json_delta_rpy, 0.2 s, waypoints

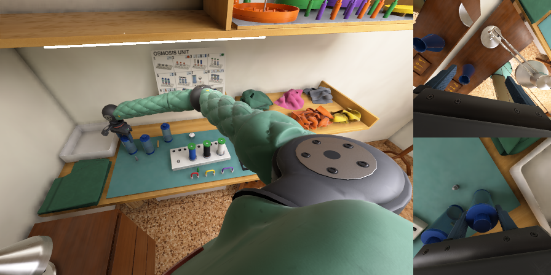R 934 -133 124, 0 -1 -100, 85 53 0, 59. L 471 496 513, 0 0 -100, 0 -100 0, 110. Base. Head -43 46. Camera 123 -50 836, 50 -47 -73, -68 -73 1

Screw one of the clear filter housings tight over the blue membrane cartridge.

{"right": {"position": {"x": -0.2, "y": 0.2, "z": 0.0}, "rotation": {"roll": 0.0, "pitch": -0.1, "yaw": 0.0}, "grip": 0.46}, "left": {"position": {"x": -0.1, "y": 0.0, "z": 0.1}}, "head": {"pan": 0.1, "tilt": 0.0}}
